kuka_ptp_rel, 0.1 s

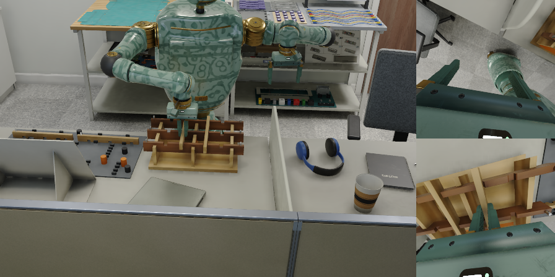R joints 100 28 -93 93 -125 104 43, 530 -113 122, -1 0 -100, -18 -98 0, 11. L joints 77 81 -45 140 153 -134 109, 333 327 234, 0 0 -100, 0 -100 0, 110. Torso joints 240. Base. Camera 2011 -216 1007, -84 11 -52, 13 99 1

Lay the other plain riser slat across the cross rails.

R: PTP_REL {A1 -0.43, A2 -0.06, A3 -0.09, A4 -0.05, A5 -0.23, A6 -0.38, A7 0.23}
R: GRIP(0.0)
